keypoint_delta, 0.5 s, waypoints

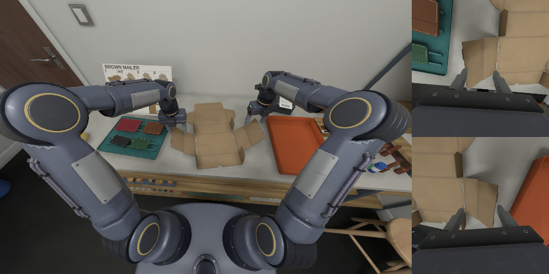R 245 506 484, -7 100 -1, 97 7 23, 77. L -135 507 427, 7 100 1, 100 -7 0, 60. Base. Camera 648, 0 79 61, 100 0 0

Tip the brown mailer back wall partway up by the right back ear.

R468485543522495415485504555 L541488501489501446501498548 B500500500
